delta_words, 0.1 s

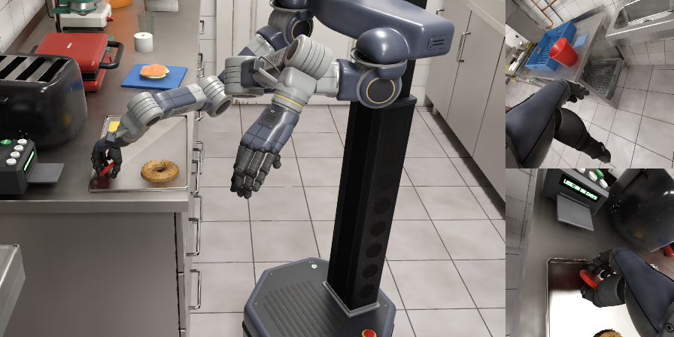R -342 842 1320, 0 100 0, -88 0 47, 32, tips 17 40 124, 20 86 125, 4 89 125, -13 88 122, -27 90 109. L 30 598 945, 0 100 0, 65 0 76, 96, tips 15 12 123, 21 -106 124, 4 -106 125, -13 -107 122, -28 -104 102. Base. Camera 861, 2 53 85, 100 -4 0

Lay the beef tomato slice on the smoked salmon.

R right 2 down 6 tipright 1 open 1t500498501i501501500m501496502r500500500l500501500 L left 1 B500500500
